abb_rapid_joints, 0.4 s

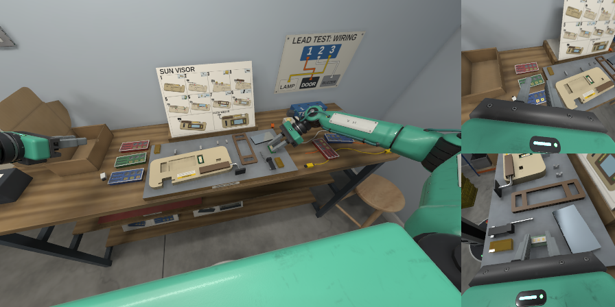R joints 74 64 -89 89 -48 62 -83, 588 -309 45, 0 74 -67, 100 0 0, 31. L joints 104 88 -99 127 77 -42 -160, 558 364 240, 73 -34 -59, -42 -91 -1, 30. Torso joints 621. Base. Head -12 48. Camera 131 -16 560, 65 -14 -74, -20 -98 0
T_ROB_R: MoveAbsJ [73.6,64.3,-89.0,89.3,-47.8,61.5,-83.2], vmax, fine, tool0;
T_ROB_R: g_MoveTo 30.7;
T_ROB_L: MoveAbsJ [104.5,88.3,-99.0,127.0,76.5,-42.3,-159.7], vmax, fine, tool0;
T_ROB_L: g_MoveTo 29.9;
Set_torso [621.2];
Set_base [0.0,0.0,0.0];
Set_head [-11.8,47.9];

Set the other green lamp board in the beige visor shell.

T_ROB_R: MoveAbsJ [75.2,64.8,-88.2,90.5,-48.2,62.6,-80.9], vmax, fine, tool0;
T_ROB_R: g_MoveTo 21.0;
